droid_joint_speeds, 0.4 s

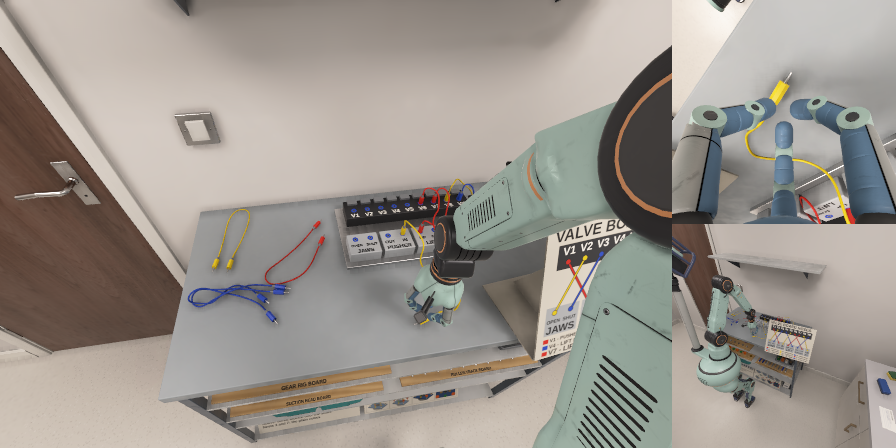R joints 6 13 132 2 26 -24, 332 -34 911, 1 0 -100, 95 30 1, 16, tips 0 -17 145, 13 8 144, -13 8 144. Torso joints 274. Base. Camera 52 202 1523, 67 -7 -74, -10 -99 0

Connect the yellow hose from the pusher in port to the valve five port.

[-0.04, 0.01, 0.03, -0.15, -0.06, 0.18, 0.80, 0.000, 0.000, 0.000, 0.000, 0.000, 0.000, 0.000, 0.000, 0.000, 0.000, 0.000, 0.000, 0.000]
